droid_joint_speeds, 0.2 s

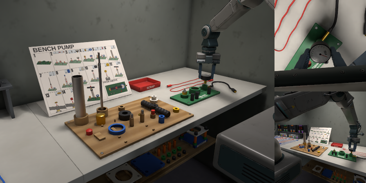R joints 43 58 23 72 -24 55 -151, 607 -323 78, -1 0 -100, -71 -70 1, 50. Torso joints 543. Base. Camera -61 591 386, 77 -54 -34, -58 -81 0

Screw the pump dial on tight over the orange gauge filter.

[0.00, 0.01, -0.01, 0.02, -0.01, -0.04, 0.01, 0.64, 0.000, 0.000, 0.000, 0.00]
